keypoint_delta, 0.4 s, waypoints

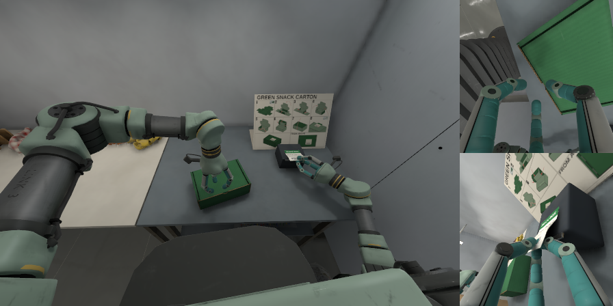R 326 541 472, -63 9 77, 0 99 -11, 0, tips 0 -8 147, 6 4 146, -6 4 146. L -49 494 308, 6 98 -16, -34 17 92, 38, tips 0 26 146, 23 -13 147, -23 -14 146. Base. Head -8 46. Camera 1433, 0 72 69, 100 0 0

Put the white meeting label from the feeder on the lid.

R498434508500530497500537487t500508496i491494494m510494493 L500499501504499488495503510t500494500i494503500m504503501
